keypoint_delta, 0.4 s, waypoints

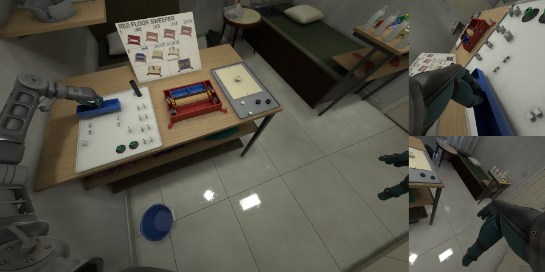R 481 368 79, 0 100 -1, 58 1 81, 96, tips 15 -12 123, 21 106 124, 4 106 125, -13 107 122. L -551 540 478, -11 95 28, -94 -1 -34, 0, tips 15 -38 124, 25 -52 126, 6 -53 126, -10 -40 60. Base. Head 19 61. Camera 1445, 0 88 48, 100 0 0

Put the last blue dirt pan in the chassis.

R500500500 L583456500t501490497i498505498m500504498r500498496 B500500500
